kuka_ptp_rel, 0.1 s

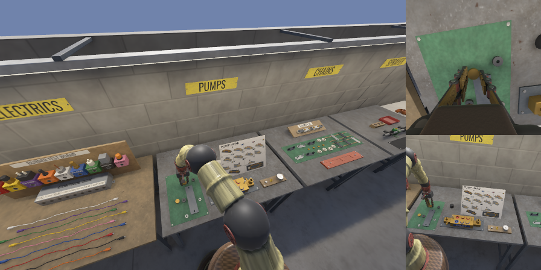R joints -35 45 33 69 0 32 20, 566 377 51, 1 1 -100, 25 -97 -1, 30. Torso joints 415. Base. Camera 62 203 1057, 72 4 -69, 7 -100 0

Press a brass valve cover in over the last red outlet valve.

PTP_REL {A1 1.95, A2 -1.89, A3 0.80, A4 2.05, A5 0.63, A6 -0.72, A7 -1.58}
GRIP(0.3)
